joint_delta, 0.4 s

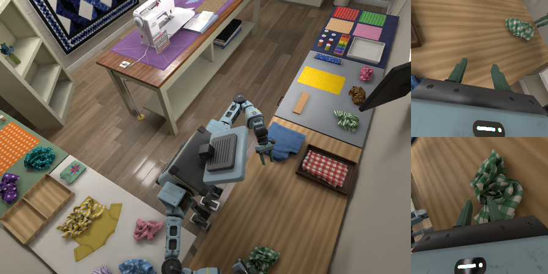R joints 126 66 -105 89 -47 60 -50, 555 -317 116, 14 66 -73, 87 -44 -23, 33. L joints 108 95 -70 141 96 -45 17, 417 273 207, 54 -54 -65, -57 -80 19, 55. Torso joints 372. Base. Camera 510 -504 1576, -33 46 -82, 87 49 -8

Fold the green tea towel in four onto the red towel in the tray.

R471498497491544487554500 B500500500
